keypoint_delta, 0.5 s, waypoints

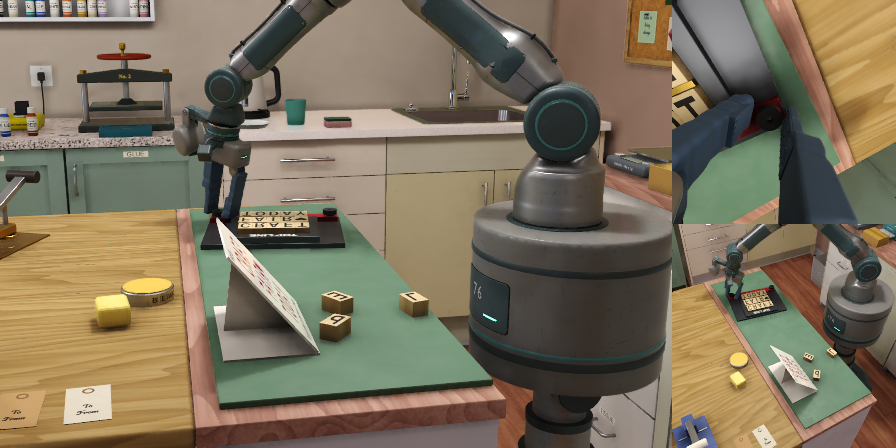R -244 381 1649, -17 98 12, -80 -21 56, 34. Base. Camera 429, 0 24 97, 100 0 0

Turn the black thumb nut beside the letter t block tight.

R507436499529505481483499512 B500500500
